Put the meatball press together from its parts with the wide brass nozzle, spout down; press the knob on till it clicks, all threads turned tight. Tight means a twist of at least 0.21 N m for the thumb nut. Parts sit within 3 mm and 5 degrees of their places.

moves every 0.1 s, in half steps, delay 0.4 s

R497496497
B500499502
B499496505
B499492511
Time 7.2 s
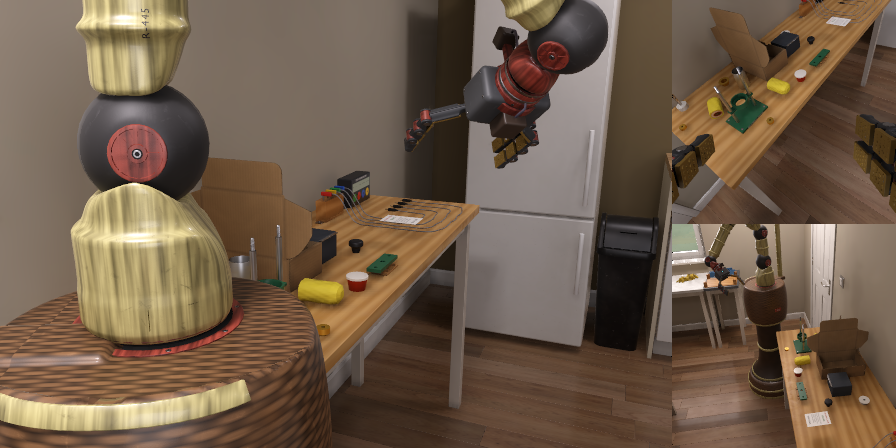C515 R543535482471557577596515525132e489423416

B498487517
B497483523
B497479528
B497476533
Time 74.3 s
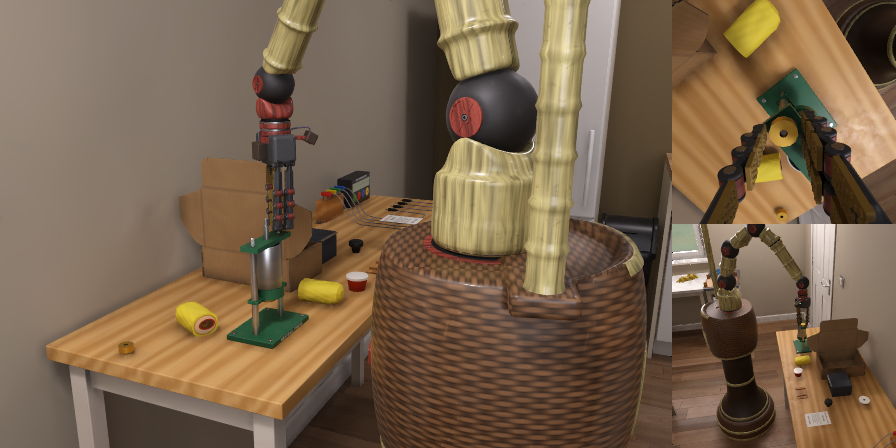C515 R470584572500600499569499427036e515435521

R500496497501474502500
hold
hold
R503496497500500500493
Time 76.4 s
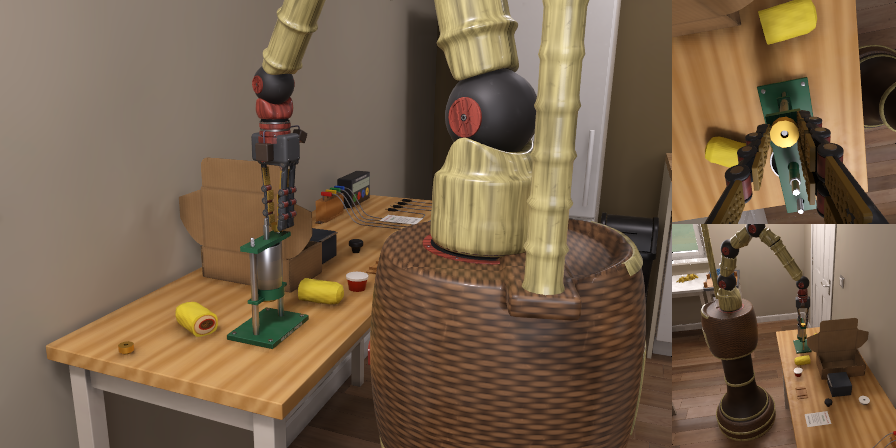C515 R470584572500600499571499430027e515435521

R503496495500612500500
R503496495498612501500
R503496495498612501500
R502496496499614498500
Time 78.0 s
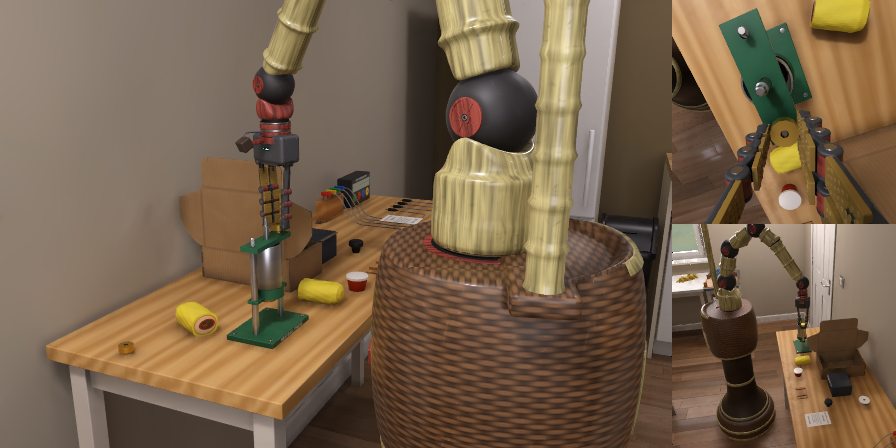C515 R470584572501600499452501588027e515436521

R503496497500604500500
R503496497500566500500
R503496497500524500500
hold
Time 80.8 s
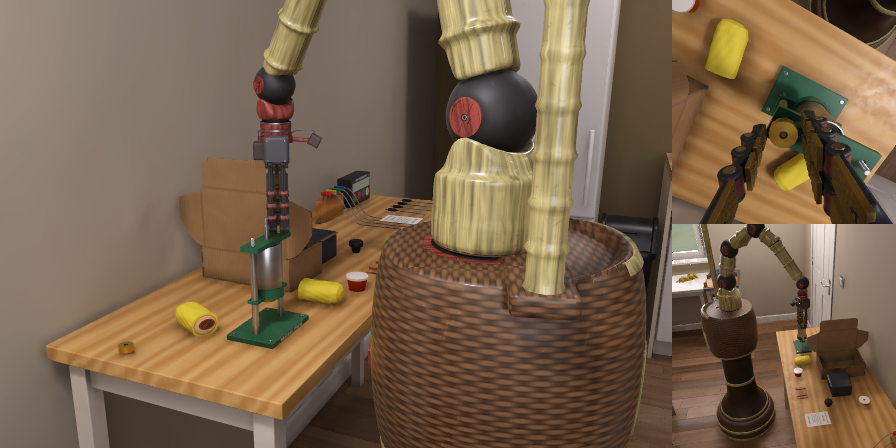C515 R470584572500600499530499405037e515436521

R502496496500388500500
R503496497500428500500
hold
hold
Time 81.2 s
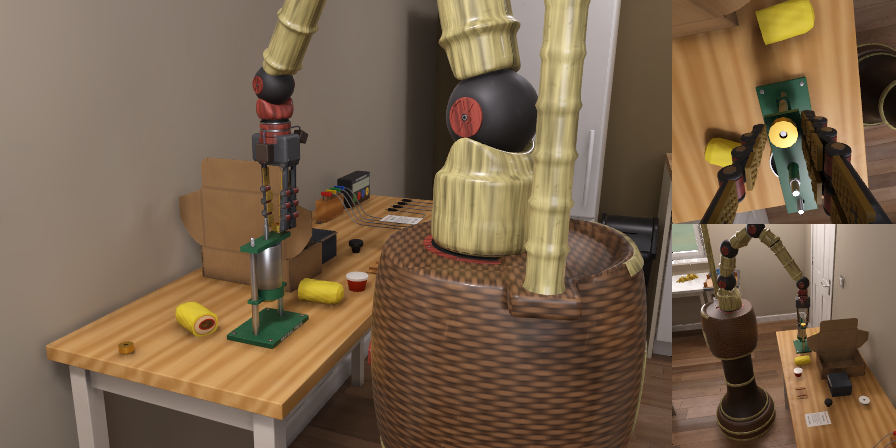C515 R470585572500600499597499475037e515436520

hold
R505496496500500500493
R505496496500500500504
hold
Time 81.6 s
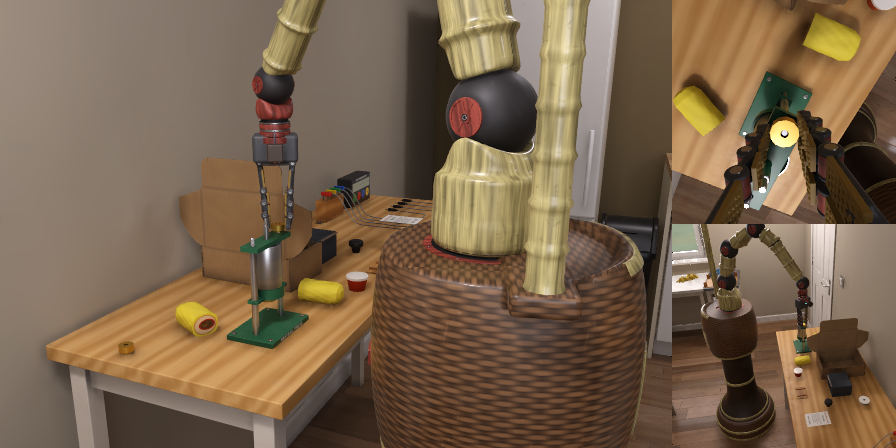C515 R470585572500600499600500506028e515436520

hold
R505496496500548500500
R505498496500594500500
R505498496500612500500
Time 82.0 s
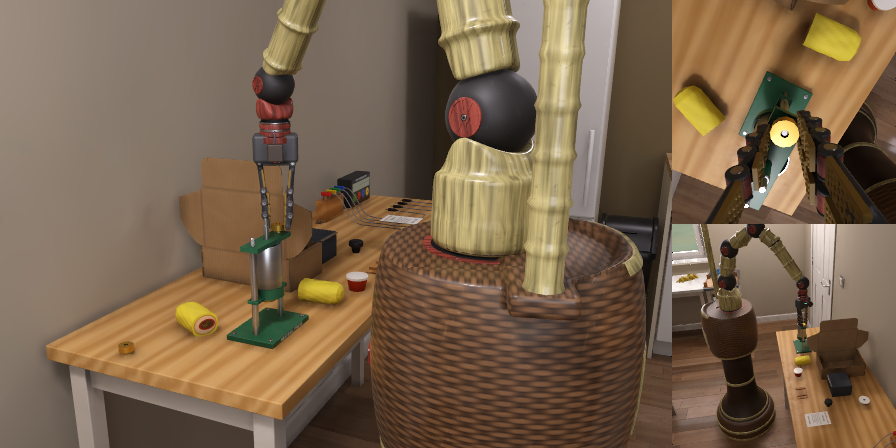C515 R470585572500600499600500507027e515436520

R505498496500612500500
R505498496499612498500
R505498496499614498500
R505498496499614498500
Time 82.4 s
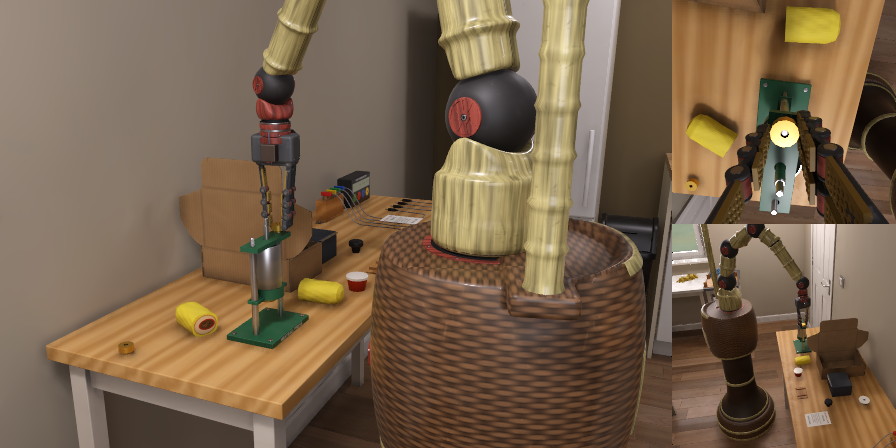C515 R470585572500600499589499455027e515436520

R505498496499614498500
R505498496499614498500
R503498495499614498500
R503498495500614500500
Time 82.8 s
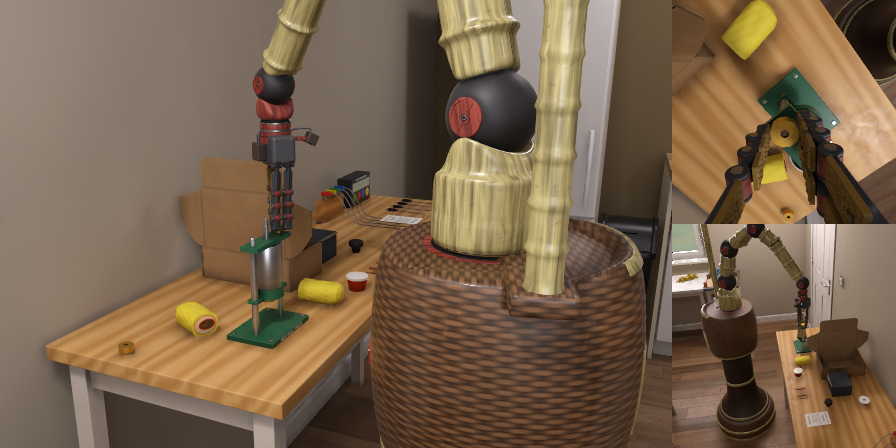C515 R470585572500600499517499401027e515436520

R503498495500614500500
R503498495500614500500
R503498495500614500500
R502498496498614501500
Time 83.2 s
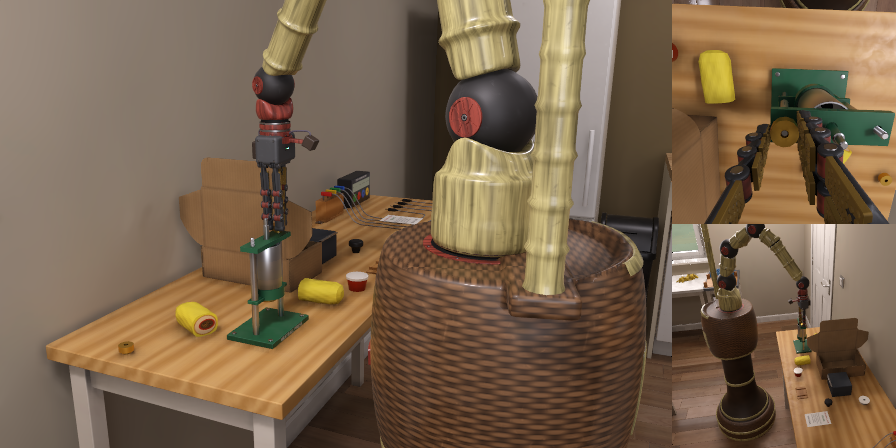C515 R470585572501600499438500421027e515436520

R502498496498614501500
R502498496500612500500
R502498496500612500500
R502498496500612500500
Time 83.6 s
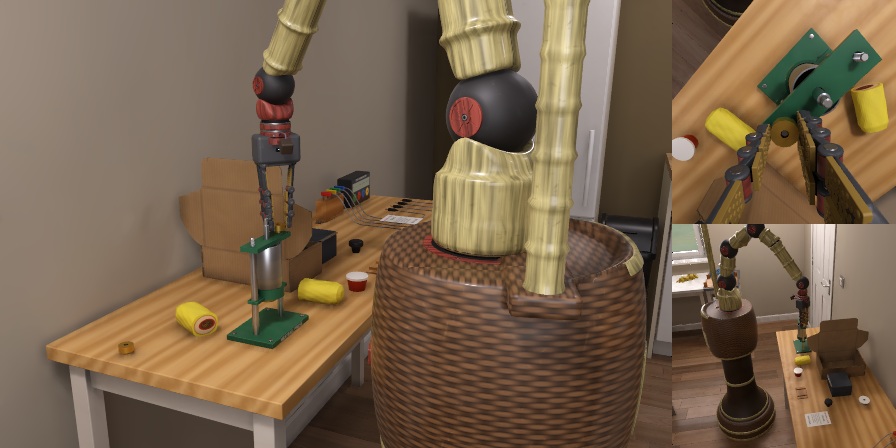C515 R470585572501600499402500483027e515436520

R502498496500612500500
R503498497500612500500
R503498497500610500500
R503498497500610500500
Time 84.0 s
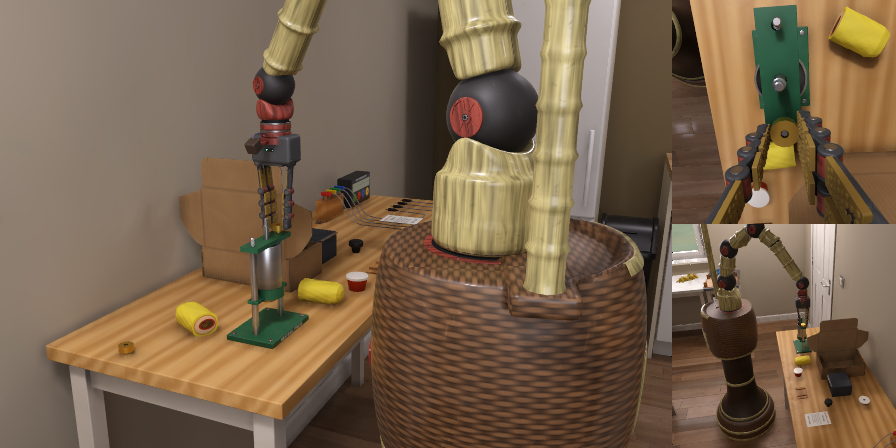C515 R470585572501600499428501569027e515436520

R503498497500612500510
R503498497500612500508
R503498497500604500500
R503498497500566500500
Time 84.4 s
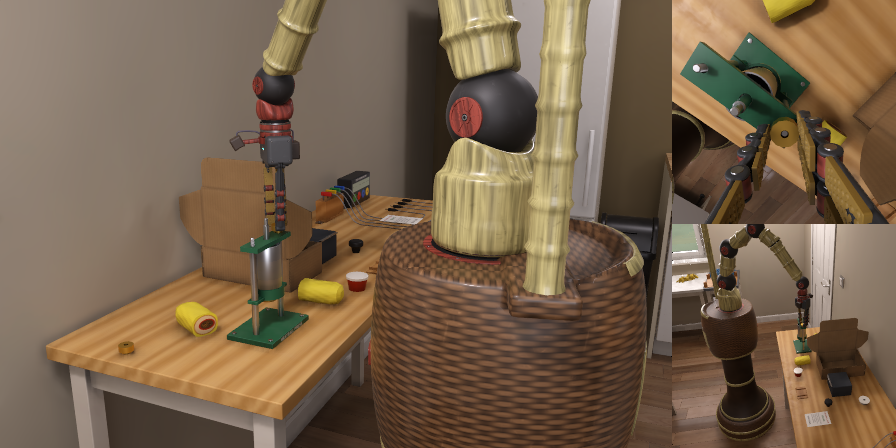C515 R470585572501600499492501600027e515436520

hold
hold
R500494497500492500500
R500496497500450500500
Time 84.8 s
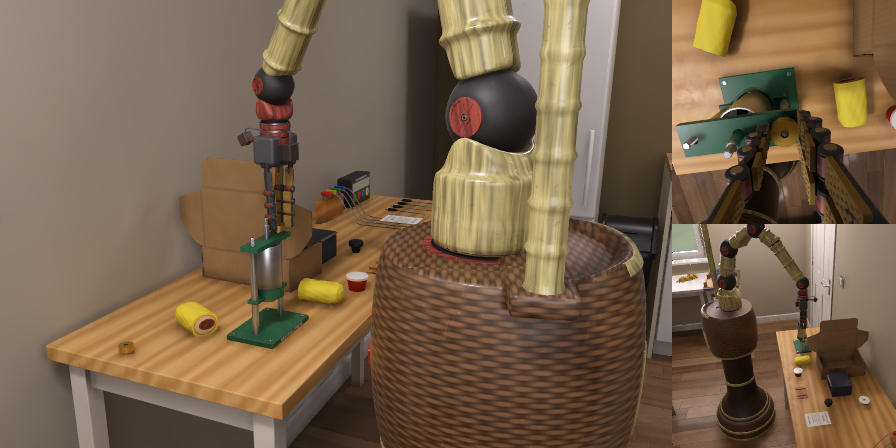C515 R470585572501600499558500582032e515436520

R502496499500404500500
R502496499500384500500
R502496499498380501500
R502496496498380501500
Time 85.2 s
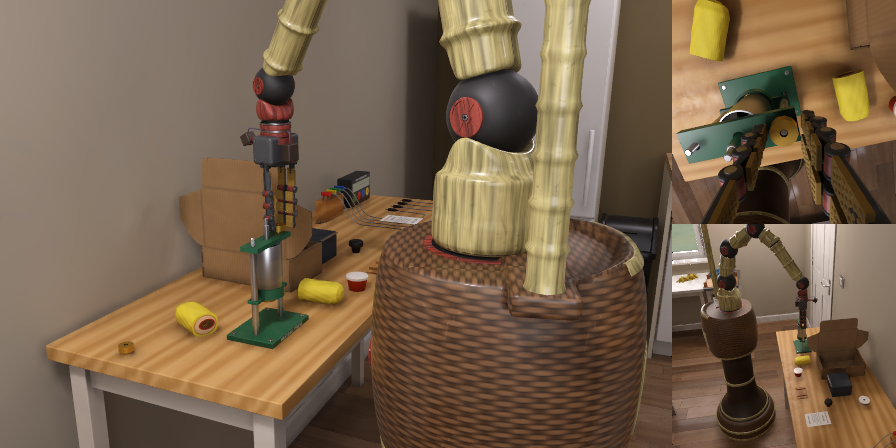C515 R470585572501600499546501589036e515436520

R503496497501380502500
R503496497501380502500
R503496497500378500500
R502496499500378500500
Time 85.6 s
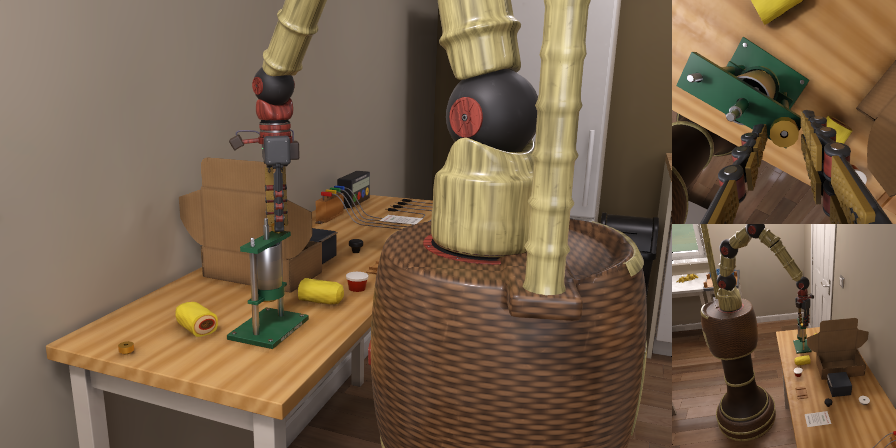C515 R470585572501600498461502592036e515437521

R502498499500380500500
R502498496500380500500
R502496496500380500500
R503496497501380502500
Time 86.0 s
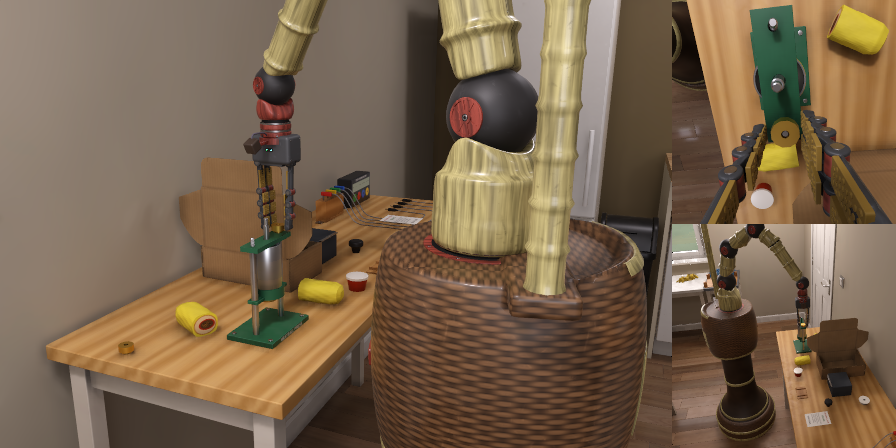C515 R470585572501600499403501526036e515437520

R502496499501380502500
R503496497500380500500
R502496499500380500500
R500496497500380500500
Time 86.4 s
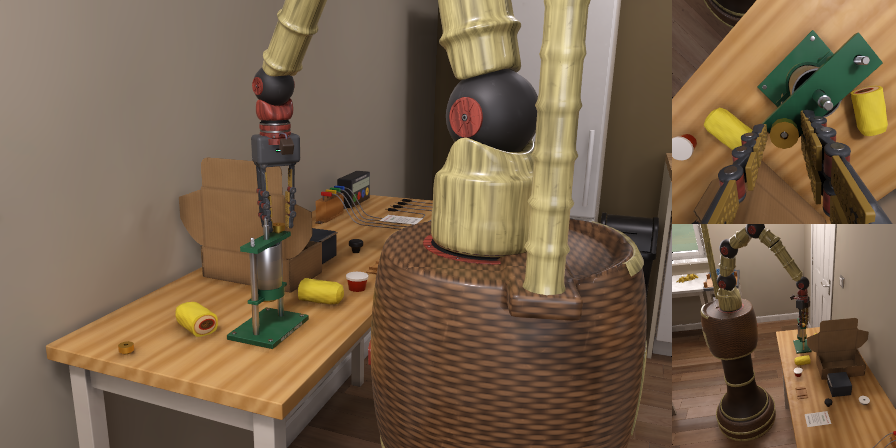C515 R470585572501600499419500441036e515437520

R500496497500380500500
R503496497500378500500
R503498497501378502500
R503498497501380502500
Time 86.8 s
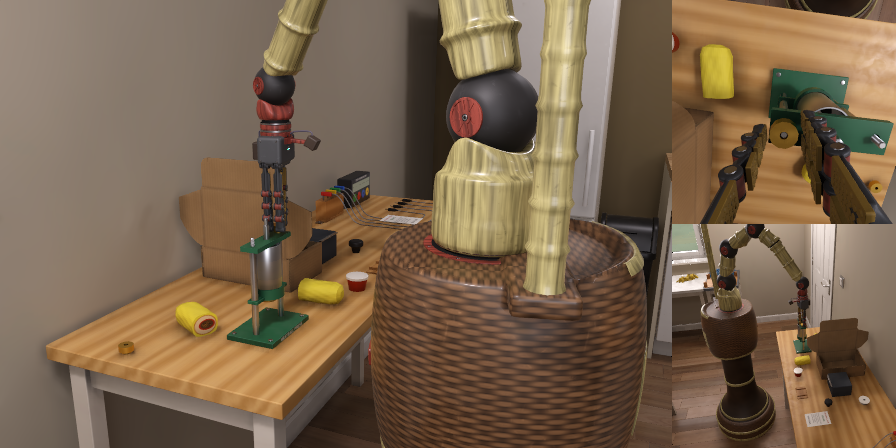C515 R470585572501600499507499400036e515437520

R502496496500380500486
R500494497500380500500
R500496497500388500500
R502496499500430500500
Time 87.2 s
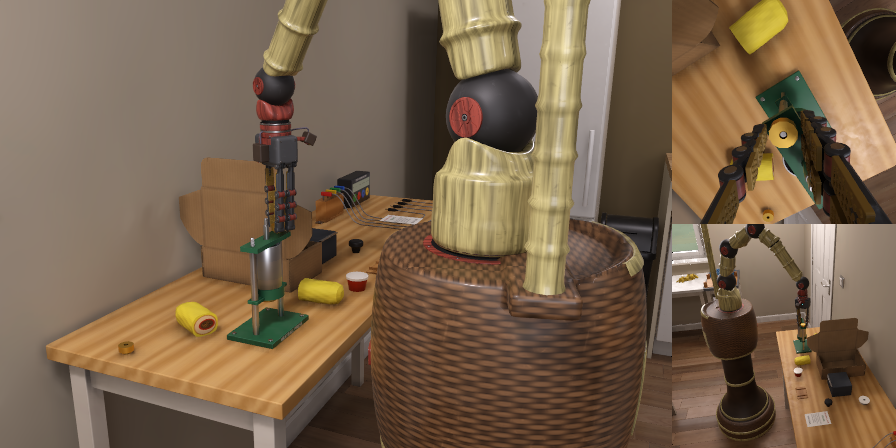C515 R471585572501600499583499444036e515437520

R503498497500474500500
hold
hold
hold
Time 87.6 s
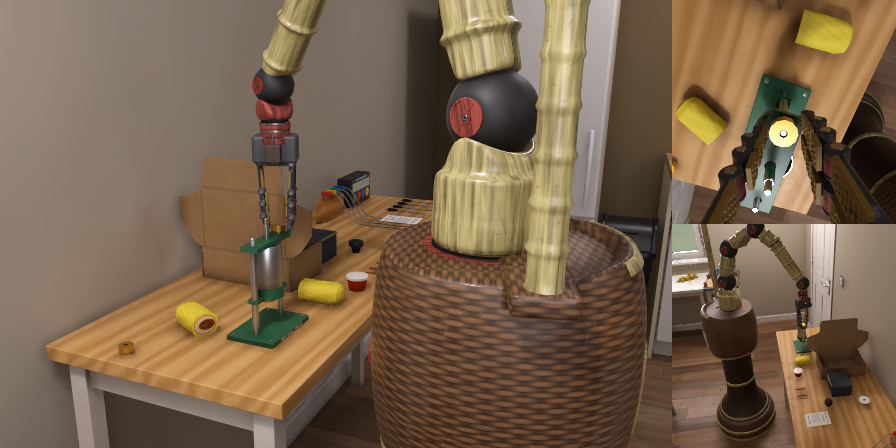C515 R470585572501600499600499505031e515437520

R503496497500500500493
hold
hold
R505496496500546500500
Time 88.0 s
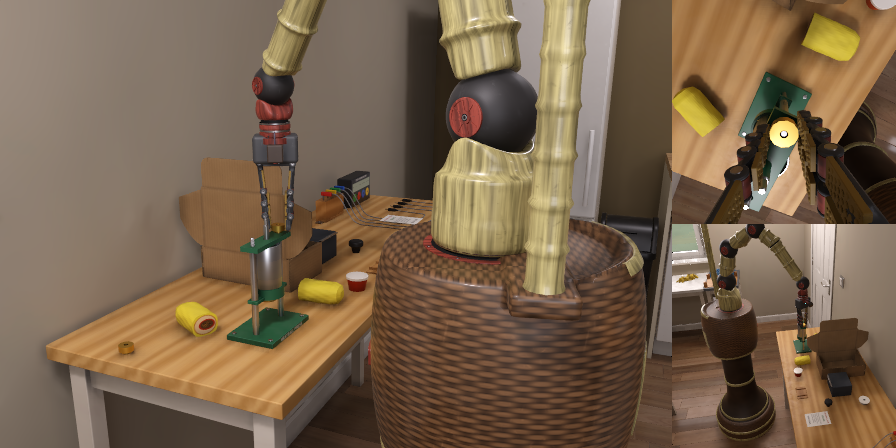C515 R470585572501600499600499506028e515437520

R505496496500590500500
R505496496500606500500
R505498496500606500500
R503498495500608500500
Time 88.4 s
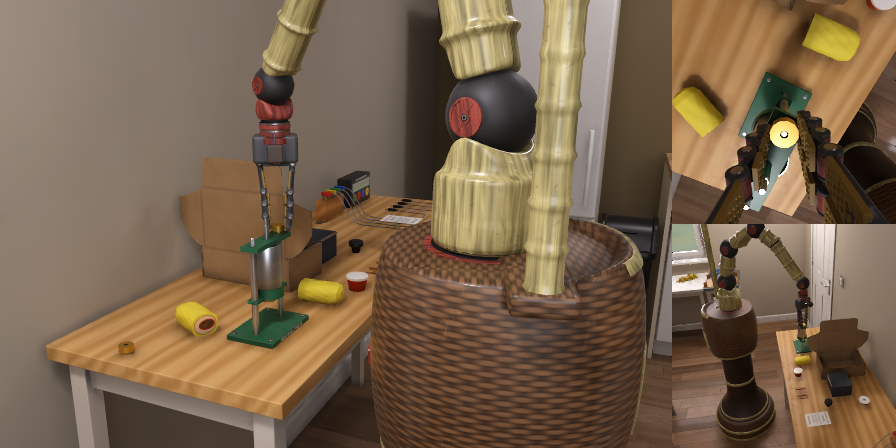C515 R470585572501600499599499484027e515437520

R503498495500608500500
R503498495500608500500
R502498496499608498500
R502498496497608500500
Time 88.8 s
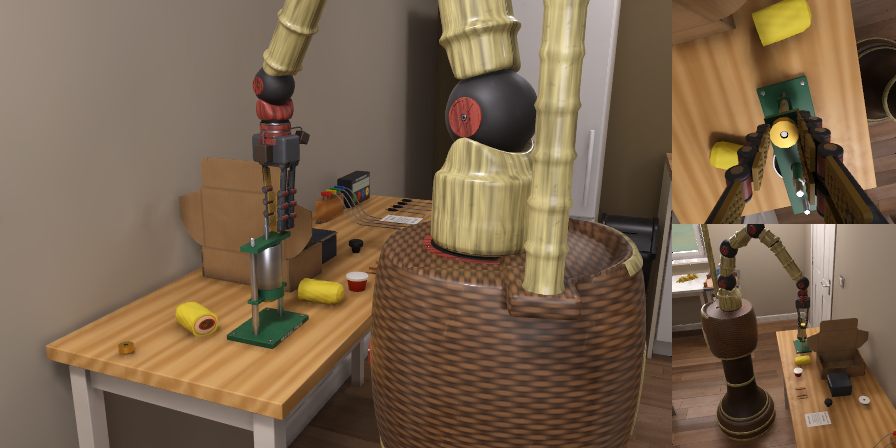C515 R470585572500600499558499419027e516437520

R502498496498608501500
R502498496500606500500
R502498496500606500500
R502498496500606500500
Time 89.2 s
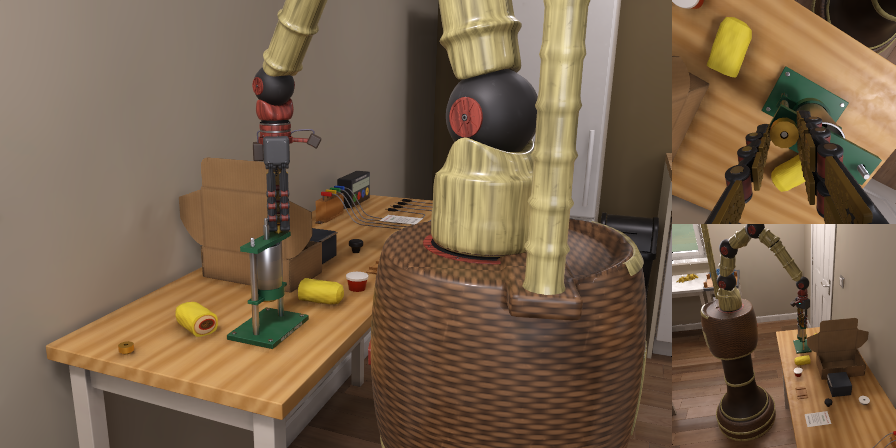C515 R470585572500600499482499402027e515437520

R502498496500606500500
R503498497500606500500
R503498497500604500500
R503498497500586500500
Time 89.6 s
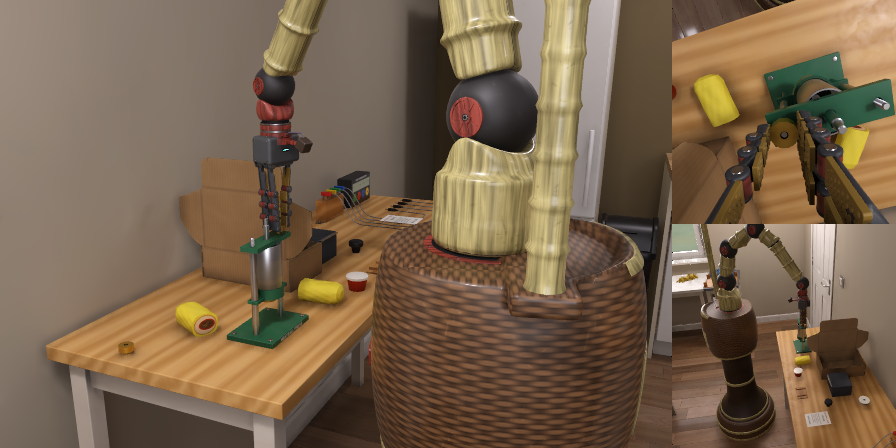C515 R470585572500600499423500436027e515437520

R503498497500564500500
R503496497500554500500
R503496497500554500500
R503496497500554500500
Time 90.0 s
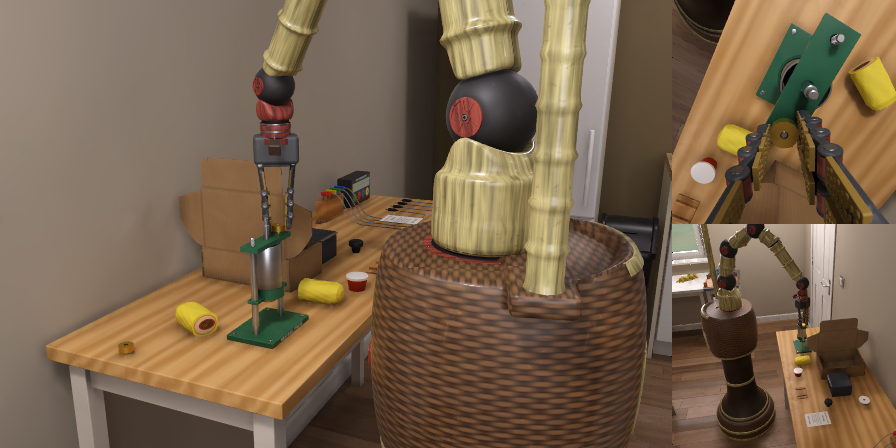C515 R470585572500600499400500504027e515437520

R503496497500554500500
R503496497500554500500
R503496497500554500500
R504496499500552500500
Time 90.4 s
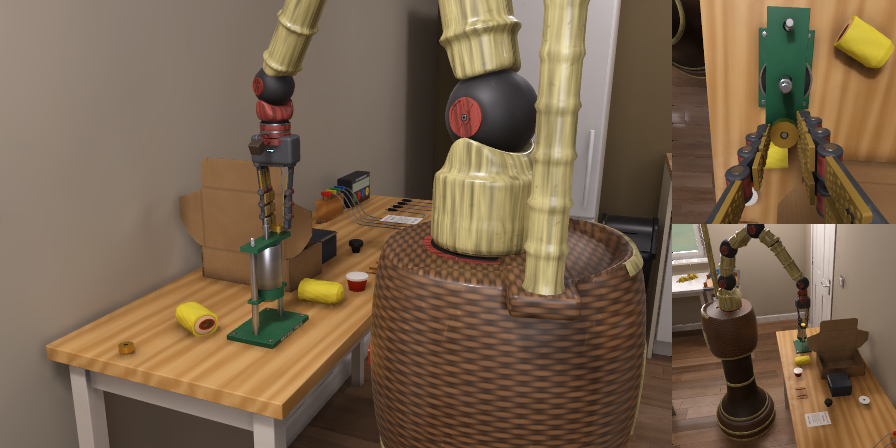C515 R470585572500600499412501548027e515437520

R504496499500552500500
R504496499500554500500
R506496498500554500500
R503496497500490500500
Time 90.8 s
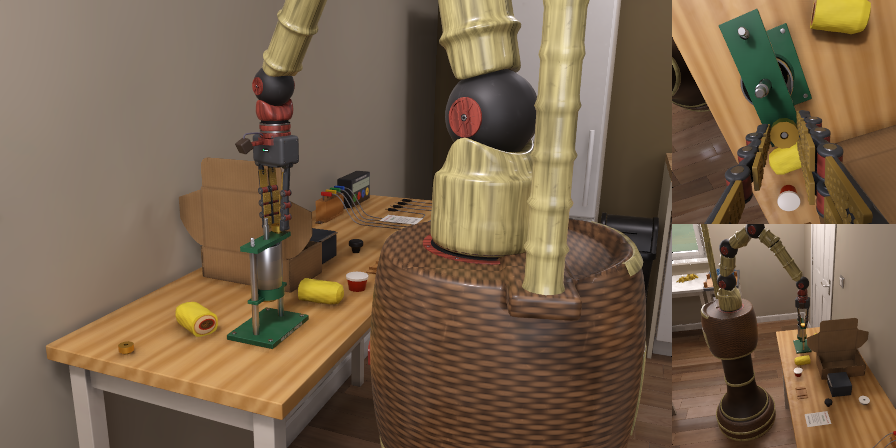C515 R470585572500600499433501575027e515437520

R503496497500468500504
hold
hold
R502496496500496500504
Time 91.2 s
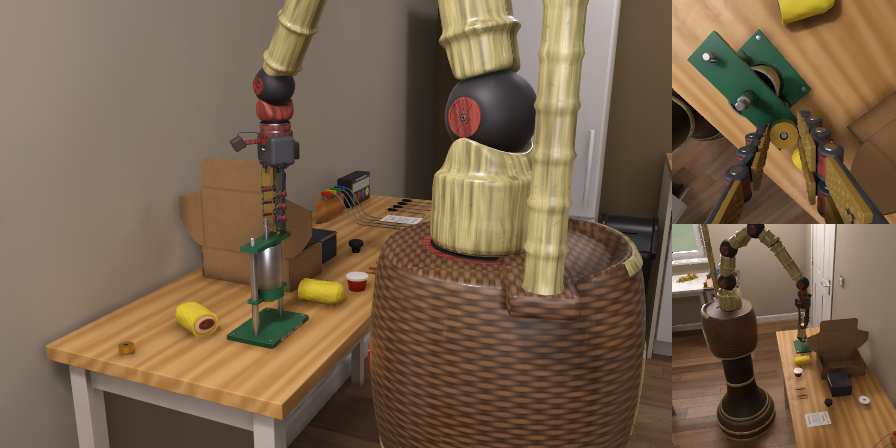C515 R470585572500600499451501587028e516437520

R502496496500498500500
R502496496500504500500
R502496496500510500500
R502496496500514500500
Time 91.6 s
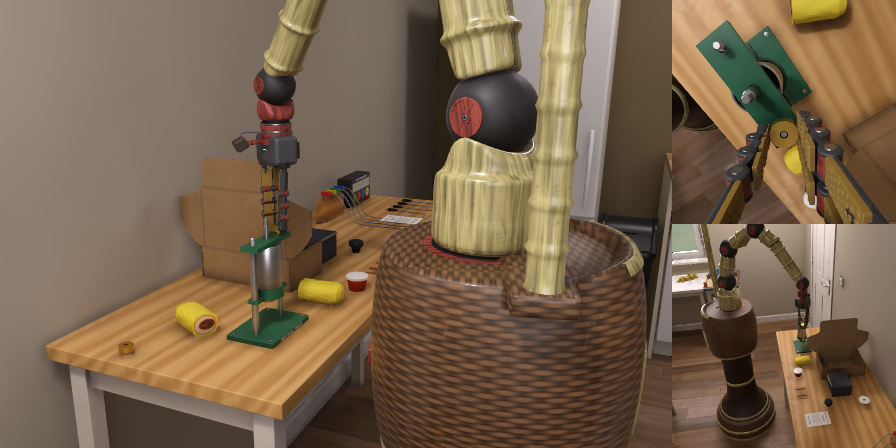C515 R470585572500600499446501584027e516437520

R502496496500514500500
hold
hold
R503496497500504500510
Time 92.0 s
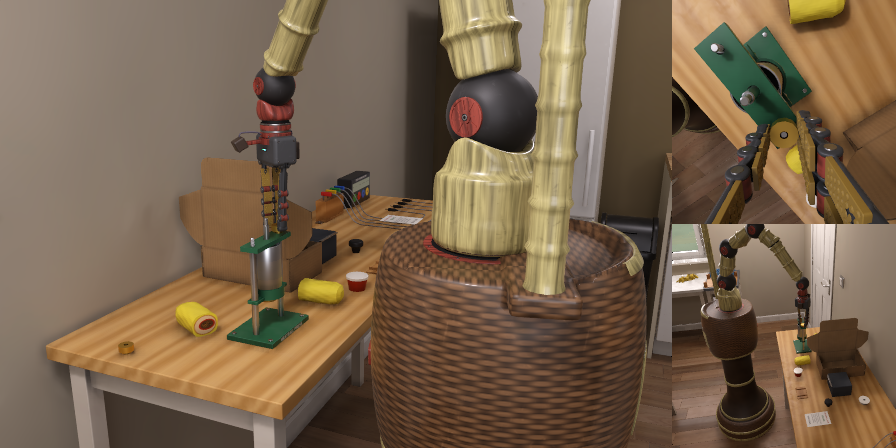C515 R470585572500600499451501587027e516437520

R503496497500504500509
hold
hold
hold
hold
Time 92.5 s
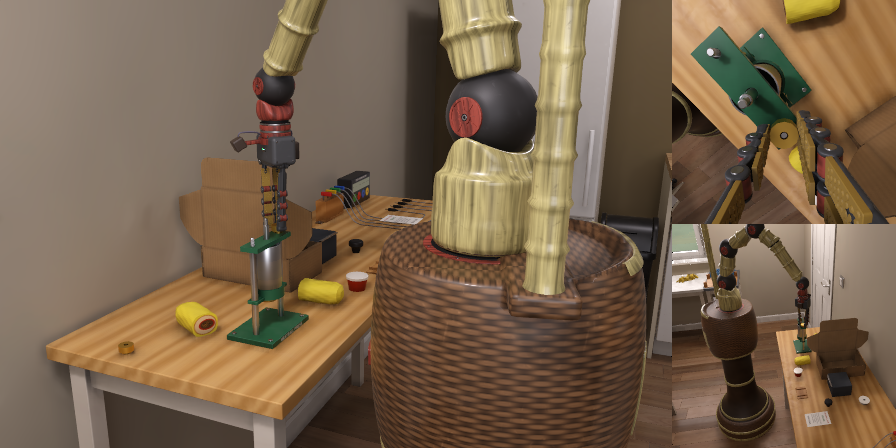C515 R470585572500600499453501588027e515437520

hold
hold
hold
R502470496500494500514
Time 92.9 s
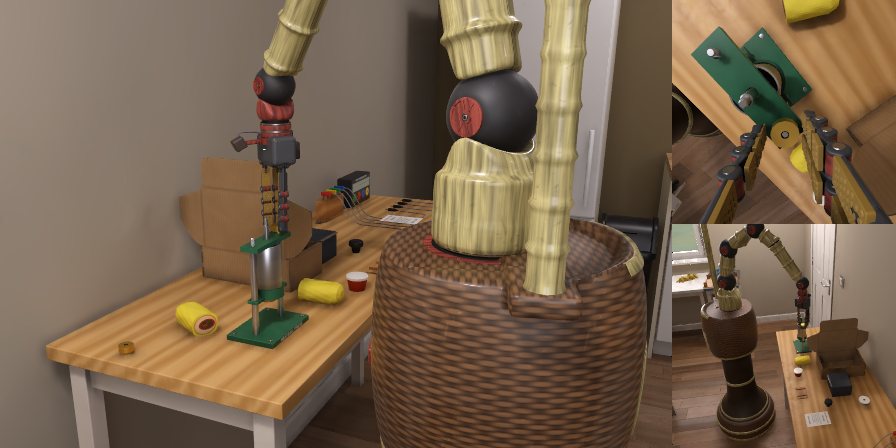C515 R470585572500600499454501589037e515437520

R499440496500484500500
R485420495501458502500
R467420489502434499500
R433440481502420499500
R408468474499418498500
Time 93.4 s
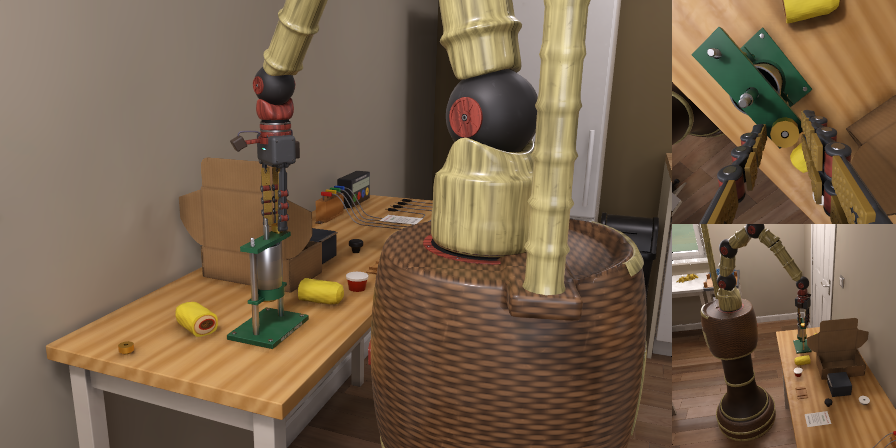C515 R470581572500600499451501587037e518434518

R393502463499418498500
R391524454500418500500
R399542442501420502500
R408552437501420502500
